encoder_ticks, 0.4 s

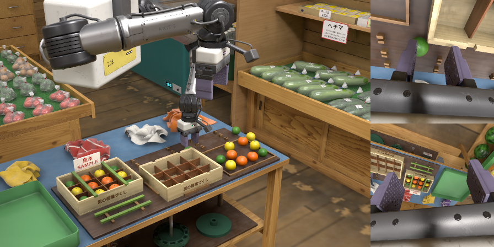R joints 117 51 -103 93 107 -97 42, 537 -313 608, 0 0 -100, 0 -100 0, 94. L joints 34 62 -98 121 30 -61 48, 220 289 97, 0 0 -100, -50 -87 0, 43. Torso joints 565. Base. Camera 901 -1306 1019, -36 82 -44, 92 40 0
3377,2625,872,3109,3267,948,2522,94,2432,2755,930,3429,2394,1355,2598,43,565,0,0,2048

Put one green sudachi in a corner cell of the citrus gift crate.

3377,2624,872,3109,3267,947,2522,94,2402,2806,922,3413,2368,1421,2581,46,565,0,0,2048
